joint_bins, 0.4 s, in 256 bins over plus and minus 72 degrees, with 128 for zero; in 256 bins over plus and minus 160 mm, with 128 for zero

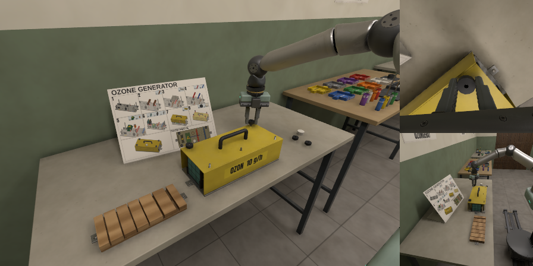R joints 36 61 50 74 -47 67 -128, 666 -104 125, 0 0 -100, -57 -82 0, 27. Torso joints 574. Base. Camera 129 468 511, 74 -44 -51, -52 -85 -1

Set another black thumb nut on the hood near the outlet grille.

127 129 126 128 129 126 140 2 128 128 128 128
